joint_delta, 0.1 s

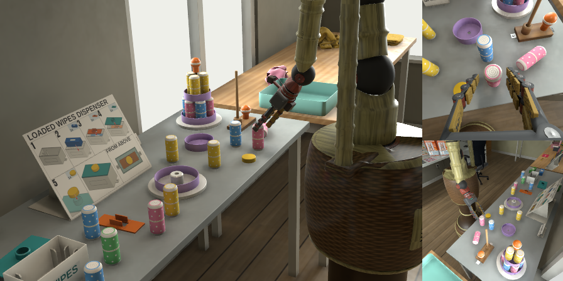R joints 22 13 47 107 135 28 15, 566 -114 110, 60 12 -79, 19 -98 0, 62. Torso joints 281. Camera -828 1301 901, 71 -59 -39, -65 -75 -5

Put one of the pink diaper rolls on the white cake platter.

R488526519463532509482474
